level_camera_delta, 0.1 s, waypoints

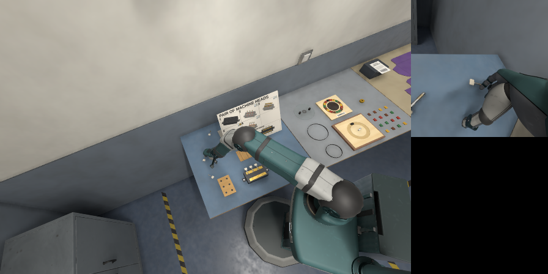R -122 1180 488, 10 99 -7, -76 12 64, 51, tips 15 2 125, 15 92 125, 6 44 74. Base. Camera 1205, -12 87 49, 99 13 0

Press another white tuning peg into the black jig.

R494503502500501500499t500500500i500499500m500500500 B500500500
